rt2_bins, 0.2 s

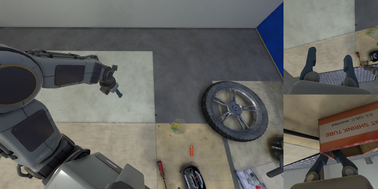R -89 -378 36, -58 -9 -81, 15 -99 0, 0. L 324 269 503, 0 0 -100, 0 -100 0, 72. Base. Camera 208 28 1026, 31 18 -93, 50 -86 0

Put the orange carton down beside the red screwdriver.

0 128 128 128 128 128 128 169 128 128 128 128 128 128 0 128 128 128
